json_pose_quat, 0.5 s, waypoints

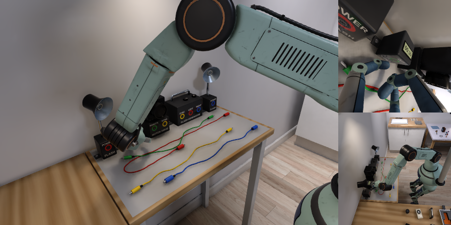R 594 218 52, 67 -44 -59, -6 -83 55, 29, tips 0 -21 140, -18 -10 95, -23 14 146. Base. Camera -32 488 494, 73 -51 -46, -60 -80 -6
{"arm": {"position": [0.594, 0.218, 0.052], "rotation": [0.280, 0.889, 0.075, 0.354], "gripper": 0.029, "thumb": [0.000, -0.021, 0.140], "index": [-0.018, -0.010, 0.095], "middle": [-0.023, 0.014, 0.146]}, "base": [0.000, 0.000, 0.000]}

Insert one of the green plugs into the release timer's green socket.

{"arm": {"position": [0.556, 0.227, 0.069], "rotation": [0.195, 0.768, 0.187, 0.580], "middle": [-0.024, 0.014, 0.147]}}
